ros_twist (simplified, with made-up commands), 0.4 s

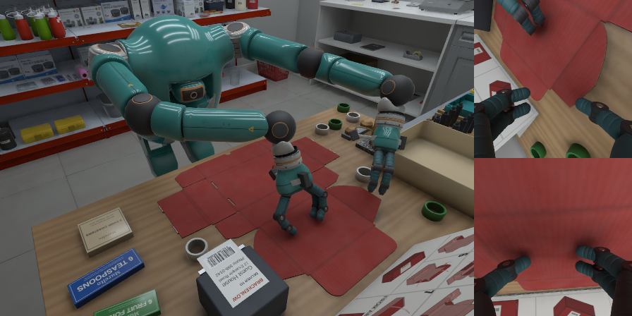R 726 -30 816, 44 3 -90, 0 100 3, 59, tips 0 -39 137, 12 38 138, -12 38 138. L 775 143 868, 30 -47 -83, -44 70 -56, 59, tips 0 39 137, 12 -38 138, -12 -38 138. Base. Camera 1023 -424 1335, -67 47 -58, 58 82 -2

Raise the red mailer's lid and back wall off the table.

right_twist: {linear: {x: -0.081, y: 0.008, z: 0.113}, angular: {x: -0.01, y: -0.15, z: 0.02}}
right_gripper: {position: 0.070}
right_thumb: {thumb_x: 0.000, thumb_y: 0.000, thumb_z: 0.000}
right_index: {index_x: 0.000, index_y: -0.004, index_z: 0.002}
right_middle: {middle_x: 0.000, middle_y: 0.003, middle_z: 0.001}
left_twist: {linear: {x: -0.004, y: 0.012, z: -0.020}, angular: {x: -0.11, y: -0.06, z: -0.06}}
left_gripper: {position: 0.060}
left_thumb: {thumb_x: 0.000, thumb_y: 0.000, thumb_z: 0.000}
left_index: {index_x: 0.000, index_y: 0.000, index_z: 0.000}
left_middle: {middle_x: 0.000, middle_y: 0.000, middle_z: 0.000}
cmd_vel: {linear: {x: 0.000, y: 0.000}, angular: {z: 0.000}}
